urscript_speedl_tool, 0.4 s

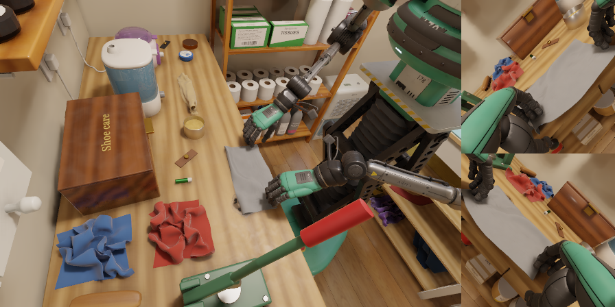R 155 597 543, -10 99 -6, -85 -12 -51, 39, tips 15 20 124, 21 74 125, 4 74 125, -12 75 122, -28 77 109. L 206 596 335, -13 99 -1, 99 13 2, 38, tips 15 -21 124, 21 -73 125, 4 -74 125, -13 -74 121, -28 -76 109. Base. Camera 614, 7 78 63, 100 -10 0

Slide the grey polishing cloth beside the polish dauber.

speedl(in_tool([0.000, -0.008, -0.068, 0.09, -0.01, -0.02]), a=5) # right
rq_move(122) # right
set_thumb([0.000, -0.011, 0.000]) # right
set_index([0.000, 0.011, 0.000]) # right
set_middle([0.000, 0.011, 0.000]) # right
set_ring([0.000, 0.010, 0.000]) # right
set_little([0.000, 0.009, 0.000]) # right
speedl(in_tool([-0.014, 0.014, -0.069, -0.10, -0.01, 0.02]), a=5) # left
rq_move(125) # left
set_thumb([0.000, 0.011, 0.000]) # left
set_index([0.000, -0.011, 0.000]) # left
set_middle([0.000, -0.011, 0.000]) # left
set_ring([0.000, -0.010, 0.000]) # left
set_little([0.000, -0.011, 0.000]) # left
set_base([0.000, 0.000, 0.000])
